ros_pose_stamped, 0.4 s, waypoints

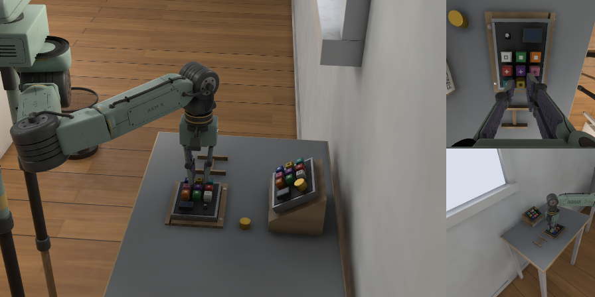R 602 -167 861, 0 1 -100, -99 11 0, 22. Base. Camera 603 -1417 1694, 4 85 -52, 100 -3 2
pose: {position: {x: 0.6015, y: -0.1667, z: 0.8610}, orientation: {x: -0.668, y: 0.744, z: 0.001, w: 0.004}}
gripper: {position: 0.0223}
base: {forward: 0.0000, left: 0.0000, turn_left: 0.000}

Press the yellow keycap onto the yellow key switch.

pose: {position: {x: 0.6018, y: -0.1587, z: 0.8650}, orientation: {x: -0.666, y: 0.746, z: 0.001, w: 0.003}}
gripper: {position: 0.0093}
base: {forward: -0.0008, left: 0.0003, turn_left: 0.000}
